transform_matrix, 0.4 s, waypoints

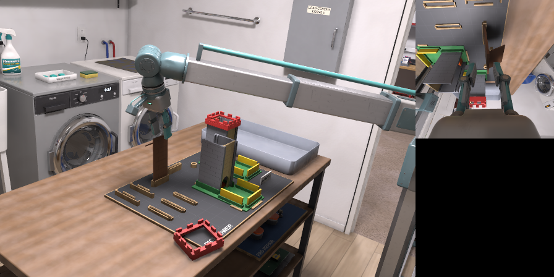R 613 -776 187, -27 3 -96, 1 -100 -3, 35. Base. Camera 1447 -46 609, -77 -52 -36, -59 80 10
matrix: 0.962 0.013 -0.272 0.613 0.021 -0.999 0.026 -0.776 -0.272 -0.031 -0.962 0.187; gripper: 0.035
base: 0.000 0.000 0.000

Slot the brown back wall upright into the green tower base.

matrix: 0.962 0.009 -0.272 0.610 0.017 -0.999 0.027 -0.775 -0.272 -0.031 -0.962 0.176
